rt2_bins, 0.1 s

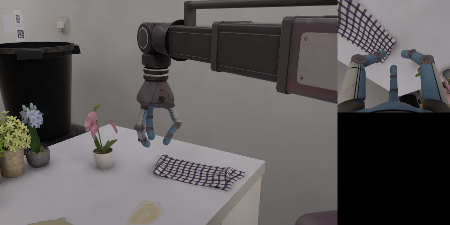R 696 254 1072, 1 3 -100, 36 93 3, 39, tips 0 -28 147, 24 14 147, -24 14 147. Camera -77 369 1367, 94 -18 -28, -19 -98 0

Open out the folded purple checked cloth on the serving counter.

0 128 128 122 128 128 128 184 128 128 128 128 128 128 128 128 128
